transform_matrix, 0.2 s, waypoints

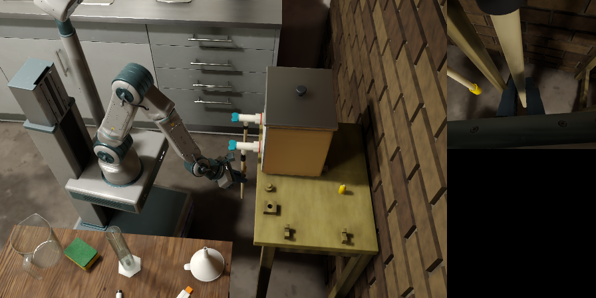R 535 39 737, 64 36 -68, 49 -87 0, 10. Base. Camera 696 -789 2021, -16 58 -80, 97 25 -2
matrix: 0.595 0.491 0.637 0.535 0.333 -0.871 0.360 0.039 0.732 -0.002 -0.682 0.737; gripper: 0.010
base: 0.000 0.000 0.000

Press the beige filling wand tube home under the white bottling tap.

matrix: 0.598 0.491 0.634 0.535 0.332 -0.871 0.362 0.039 0.730 -0.006 -0.684 0.742; gripper: 0.000
